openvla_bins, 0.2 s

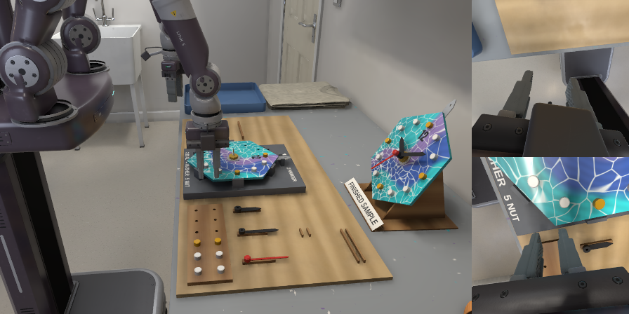R -64 35 907, 0 88 47, 100 -4 8, 25. L -201 -206 1276, -1 89 46, -19 45 -87, 51. Base. Camera 530, 0 -89 -46

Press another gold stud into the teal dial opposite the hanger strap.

134 151 95 128 127 127 68 128 128 128 128 128 128 137 128 128 128
